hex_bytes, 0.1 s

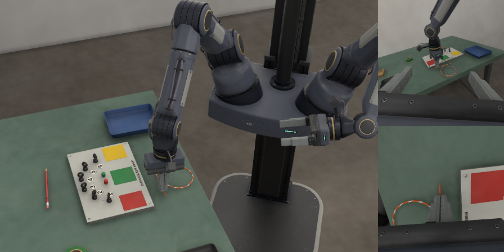R -55 1354 1325, -5 100 -8, -95 -7 -32, 0. L 290 1159 1353, -98 18 6, 10 25 96, 110. Camera 2233, 1 64 76, 100 -2 0

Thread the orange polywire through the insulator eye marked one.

7C58B678772C87F73EFF4800801800800800800000
